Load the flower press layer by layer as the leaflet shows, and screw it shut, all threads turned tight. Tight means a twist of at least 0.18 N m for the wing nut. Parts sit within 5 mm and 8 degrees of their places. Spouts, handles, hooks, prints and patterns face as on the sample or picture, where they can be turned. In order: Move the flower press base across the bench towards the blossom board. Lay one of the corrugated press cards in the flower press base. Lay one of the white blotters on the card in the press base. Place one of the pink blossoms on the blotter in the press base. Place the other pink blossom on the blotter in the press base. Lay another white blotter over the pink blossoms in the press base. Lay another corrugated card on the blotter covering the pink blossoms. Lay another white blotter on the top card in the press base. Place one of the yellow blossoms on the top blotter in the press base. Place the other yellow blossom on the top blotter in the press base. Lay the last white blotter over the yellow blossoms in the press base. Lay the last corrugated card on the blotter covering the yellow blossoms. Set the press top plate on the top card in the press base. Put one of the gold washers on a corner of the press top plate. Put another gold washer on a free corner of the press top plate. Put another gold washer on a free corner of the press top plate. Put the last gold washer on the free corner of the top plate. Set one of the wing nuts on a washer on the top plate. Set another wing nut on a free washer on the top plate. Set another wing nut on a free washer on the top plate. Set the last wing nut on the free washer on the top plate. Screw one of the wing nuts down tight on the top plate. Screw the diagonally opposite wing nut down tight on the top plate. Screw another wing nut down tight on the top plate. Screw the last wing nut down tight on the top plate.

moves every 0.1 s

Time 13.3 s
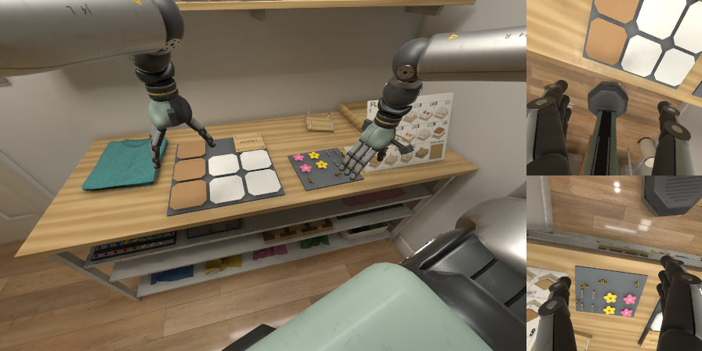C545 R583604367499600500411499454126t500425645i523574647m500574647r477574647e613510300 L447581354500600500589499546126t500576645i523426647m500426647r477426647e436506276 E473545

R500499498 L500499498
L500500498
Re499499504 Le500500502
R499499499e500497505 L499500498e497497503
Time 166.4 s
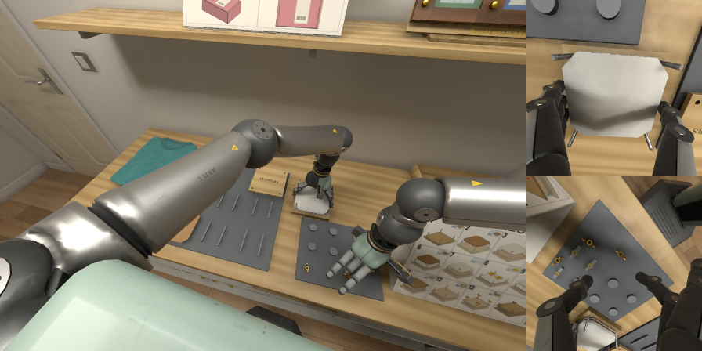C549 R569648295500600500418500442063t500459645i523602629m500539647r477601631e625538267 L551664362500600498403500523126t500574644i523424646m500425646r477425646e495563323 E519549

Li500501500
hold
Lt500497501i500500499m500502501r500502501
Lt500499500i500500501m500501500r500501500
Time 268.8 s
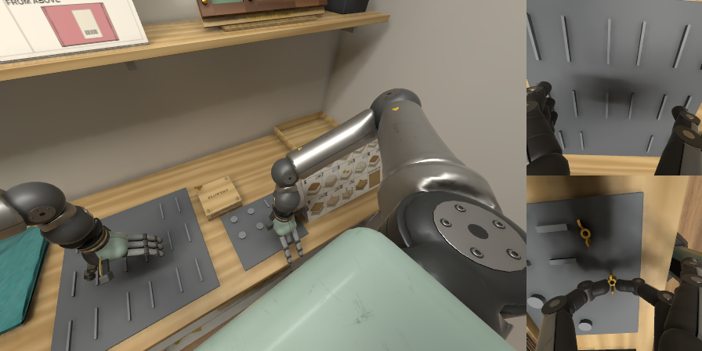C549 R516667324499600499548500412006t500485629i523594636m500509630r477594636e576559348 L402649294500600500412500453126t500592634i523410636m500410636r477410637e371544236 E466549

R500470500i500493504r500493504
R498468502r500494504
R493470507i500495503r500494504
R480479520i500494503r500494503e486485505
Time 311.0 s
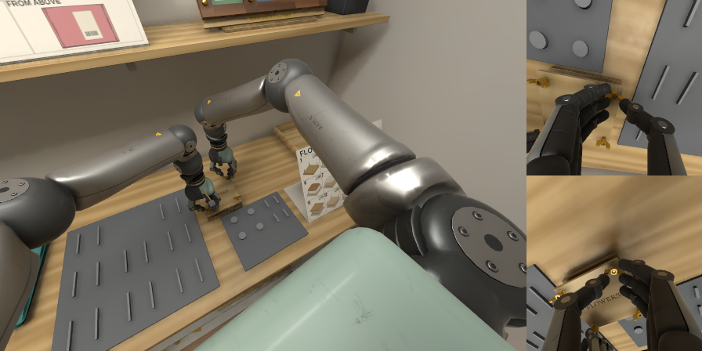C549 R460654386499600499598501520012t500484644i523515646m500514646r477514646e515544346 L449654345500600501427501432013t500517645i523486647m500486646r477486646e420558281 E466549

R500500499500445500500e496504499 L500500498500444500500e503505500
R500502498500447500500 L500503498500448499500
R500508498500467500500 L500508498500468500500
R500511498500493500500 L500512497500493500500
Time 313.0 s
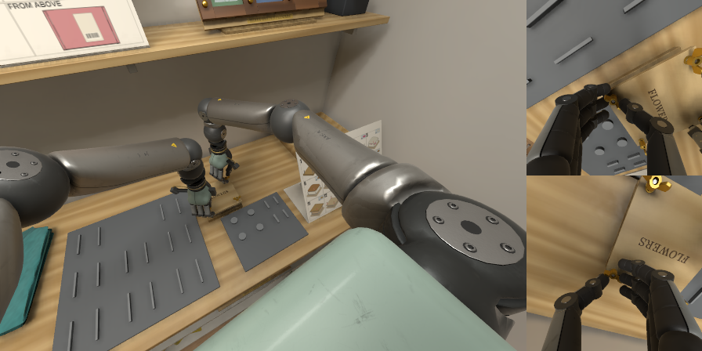C549 R460658386499600499432499427014t500483645i523515646m500515647r477514646e518565346 L449658345500600501519499598014t500516645i523486647m500484647r477486646e426546283 E466549

R501498498500539500500 L500499498500539500500
R501498498500516500500 L500498499500516500500m500502499
hold
hold
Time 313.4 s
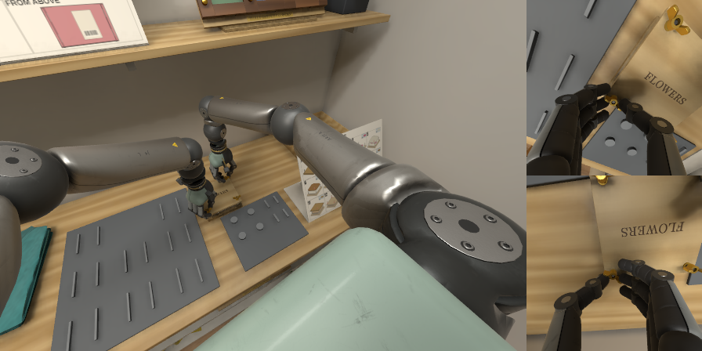C549 R460658386499600499411499455014t500483645i523515646m500515647r477514646e518566346 L449658345500600501552499586014t500516645i523486647m500485647r477486646e426544283 E466549

Lm500503499
R500499498500499500500
R500497498500482500500t500502499e494490499 L500497498500482500500e495512501
R501494497500459500500 L500494498500458500500
R501491498501445500500 L499492498500445499500m500503499
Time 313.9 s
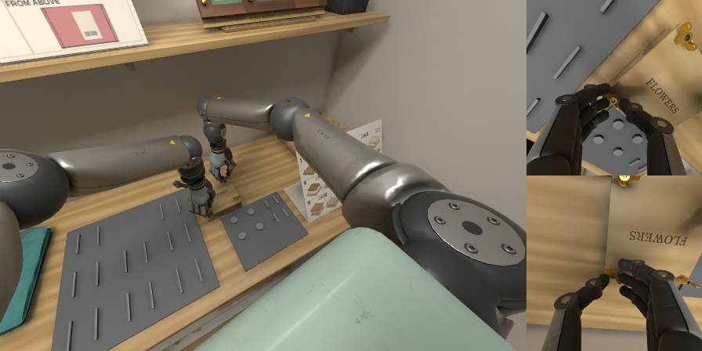C549 R460657386499600499422499438013t500484645i523515646m500514646r477514646e518563346 L449657345500600501534499594012t500516645i523486647m500486647r477486646e424548282 E466549

R501491498501441500500t500500501e497484501 L499491498501441500500m500499500
R501492498500442500500e495484499 L500492498500442500500t500501500
R501494498500441500500t500499500e494486499 L501494498500441500500
R501497498500442500500 L500497498500442500500
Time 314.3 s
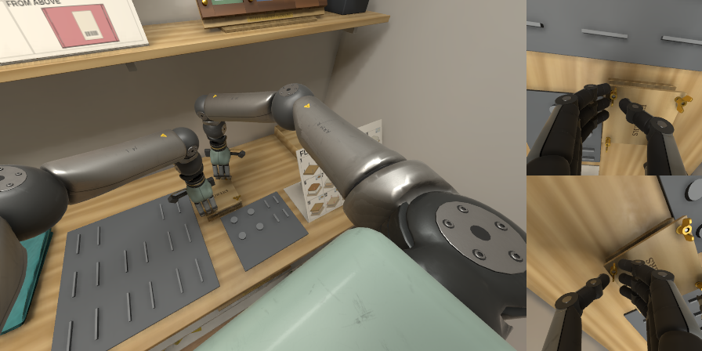C549 R460654386499600499510499401012t500484645i523515646m500514646r477514646e518555347 L449654345500600501439499579013t500516645i523486647m500486646r477486646e421553281 E466549

R500498498500442500500 L500499497500442500500
R500499498501442500500 L500499498500442500500
R500499498501444500500 L500499498501444500500t500499500e501506500
R501498498500444500500 L500499498501444500500e501501500
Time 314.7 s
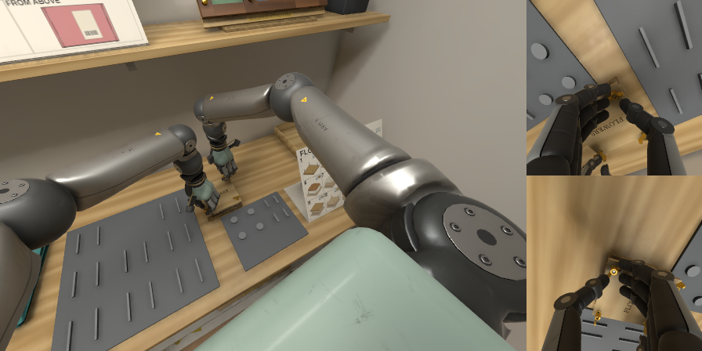C549 R460654386499600499583501444013t500484645i523515646m500514646r477514646e517550347 L448654345500600501400500503013t500517645i523486647m500486646r477486646e420558281 E466549

R501499498500445500500 L500499498500445500500e504501501
R500499498500444500500 L500499499500444499500e503500500
R500499499500443500500 L500499499501443500500e502500500
R500500498500444501500e494496497 L500500498501443500500e502501502
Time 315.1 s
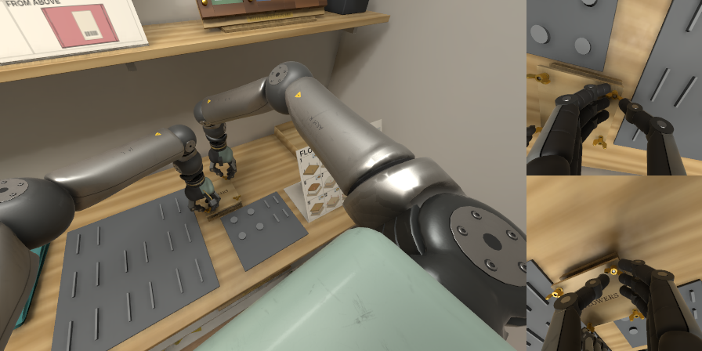C549 R460654386499600499597501526013t500484645i523515646m500514646r477514646e515544345 L448654345500600501431501427013t500516645i523486647m500486646r477486646e420558281 E466549

R500501498500445501500 L500501498500444499500e503500501
R501504499501453500500e493501497 L500504499500453499500
R500508499501474500500e495510499 L500509498500474500500
R500511498500502500500 L500511497500502500500
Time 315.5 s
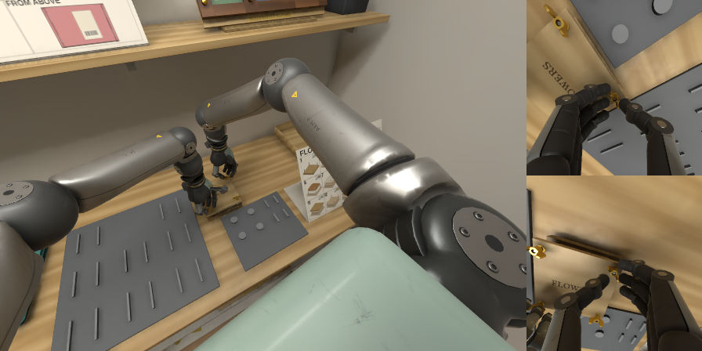C549 R460655386499600500563501577013t500484645i523515646m500514646r477514646e514544345 L448656345501600501487501401012t500516645i523486647m500486646r477486646e420560281 E466549

R500506499500531500500 L500506499501531500500
R500501498500551500500 L499501499500551501500
R500498498500558500500 L500498498500558501500
R500498497500559500500 L500498498500559500500
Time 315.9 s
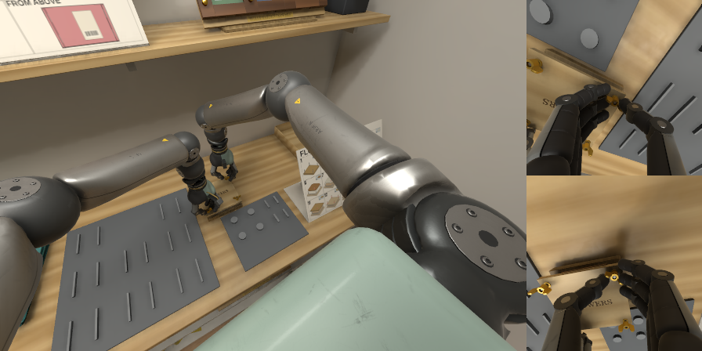C549 R460658386499600499593501536013t500484645i523515646m500514646r477514646e516550346 L449658345500600501440500420013t500516645i523486647m500486646r477486646e422557281 E466549

R500498497500560500500 L499499499500559500500e507484502
R500499498500558500500t500501500 L499499499500558500500
R500499498500559500500 L499498499500559500500
R500498498499558500500 L499499499500558500500t500500499
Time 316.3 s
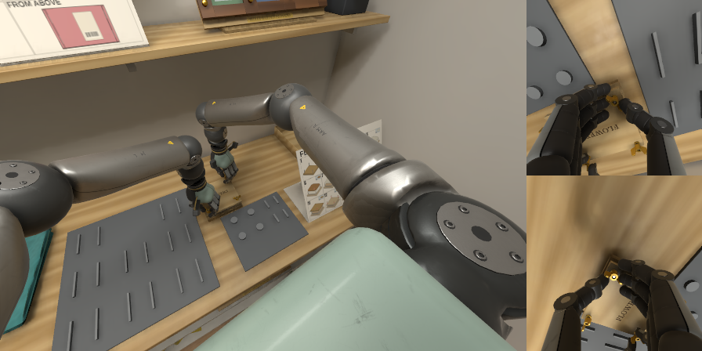C549 R460659386499600500586501449014t500483645i523515646m500515647r477514646e517557347 L449659345500600501400500498013t500516645i523486647m500485646r477486646e423551282 E466549

R500498498499556500500 L499499499500557500500
R500499498500556500500t500501500 L500498499500557500500
R500498498500557500500 L500498499500557500500e505496501
R500498498500557500500m500499500 L500499498500557500500t500499500e502502501
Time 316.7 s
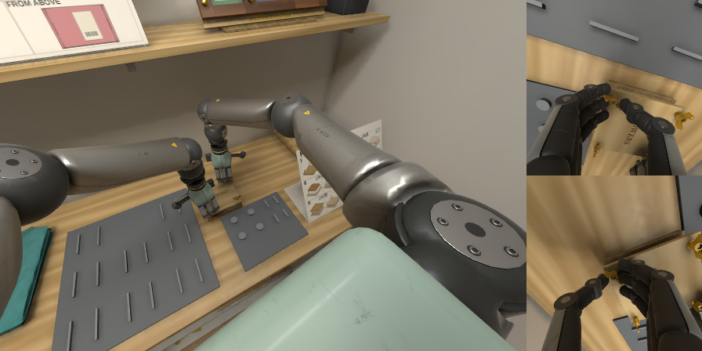C549 R460658386498600499506499400014t500483645i523515646m500515647r477514646e519562347 L448658345501600501442500582015t500517645i523486647m500484647r477486646e426545283 E466549

R499498498500555499500t500502500 L500499498500555500500e501503501
R499499498500556500500 L500499498500556500500m500502500e502503501
R500499497500556500500 L500500498500556501500e503504501
R501498498499551500500 L500499498500551501500e500506500
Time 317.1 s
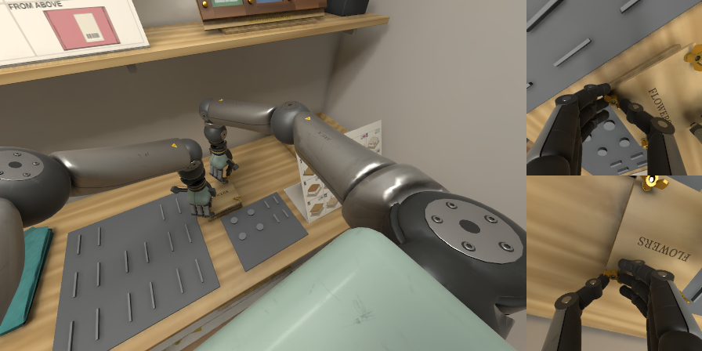C549 R460659386499600500430499429013t500483645i523515646m500515647r477514646e518566346 L449659345500600501522499598015t500517645i523486647m500484647r477486646e426546283 E466549

R501497498500513500500e495498500 L500497498500513500500
R501494498500467500500 L499494498500468499500m500502499
R500490497500446500500 L499492498501446500500t500499500m500502499
R501491497501441500500 L500491498500441500500
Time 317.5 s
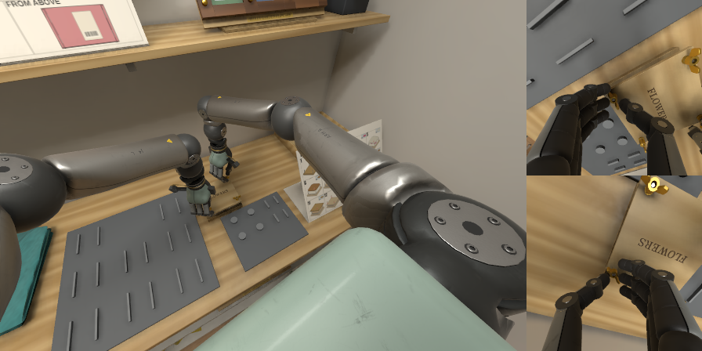C549 R460656386499600499450498413012t500484645i523515646m500514647r477514646e518562347 L448656345500600501497499600012t500516645i523486647m500486646r477486646e423549282 E466549

R501492499501442500500t500499500e496484500 L500492498500442499500m500499500
R501495498500442500500 L501495498500442500500
R500497498500441500500 L500498498500441500500
R500499498500442500500 L500499498500442500500
